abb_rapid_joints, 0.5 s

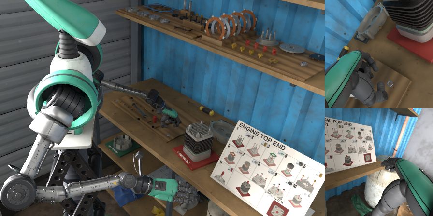R joints -42 36 9 129 -3 -25 67, 383 -293 166, 51 29 -81, 84 -38 39, 96, tips 15 -21 118, 21 115 119, 4 116 120, -12 116 116, -28 111 97. L joints 1 43 -23 105 16 -57 39, 443 275 61, -1 1 -100, -100 -8 1, 16, tips 17 -25 106, 17 -69 108, 7 -44 74, -10 -40 66, -22 -39 59. Torso joints 445. Base. Camera 185 -1098 1038, 13 84 -52, 99 -12 5
T_ROB_R: MoveAbsJ [-41.5,35.7,8.9,129.1,-2.6,-25.2,67.3], vmax, fine, tool0;
T_ROB_R: g_MoveTo 96.0;
T_ROB_R: Set_thumb [15.5,-20.7,118.1];
T_ROB_R: Set_index [21.4,115.3,118.7];
T_ROB_R: Set_middle [3.7,115.7,120.1];
T_ROB_R: Set_ring [-12.2,115.6,116.5];
T_ROB_R: Set_little [-27.7,111.4,97.2];
T_ROB_L: MoveAbsJ [0.7,42.5,-23.0,104.9,16.1,-56.8,38.9], vmax, fine, tool0;
T_ROB_L: g_MoveTo 15.7;
T_ROB_L: Set_thumb [17.5,-25.5,106.0];
T_ROB_L: Set_index [17.3,-68.5,107.8];
T_ROB_L: Set_middle [6.6,-43.8,74.0];
T_ROB_L: Set_ring [-9.9,-40.2,65.8];
T_ROB_L: Set_little [-21.7,-38.9,59.4];
Set_torso [445.3];
Set_base [0.0,0.0,0.0];

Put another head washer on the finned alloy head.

T_ROB_R: MoveAbsJ [-41.5,35.7,8.9,129.1,-2.7,-25.3,67.3], vmax, fine, tool0;
T_ROB_R: g_MoveTo 95.6;
T_ROB_R: Set_thumb [15.5,-20.9,118.0];
T_ROB_R: Set_index [21.4,115.4,118.7];
T_ROB_R: Set_middle [3.8,115.9,119.6];
T_ROB_R: Set_ring [-12.1,115.4,116.9];
T_ROB_R: Set_little [-27.9,113.3,96.4];
T_ROB_L: MoveAbsJ [-1.6,42.6,-22.9,101.0,15.3,-51.2,38.6], vmax, fine, tool0;
T_ROB_L: g_MoveTo 15.4;
T_ROB_L: Set_thumb [17.4,-25.3,106.0];
T_ROB_L: Set_index [17.3,-68.2,107.1];
T_ROB_L: Set_middle [6.6,-43.8,74.1];
T_ROB_L: Set_little [-21.5,-38.9,59.5];
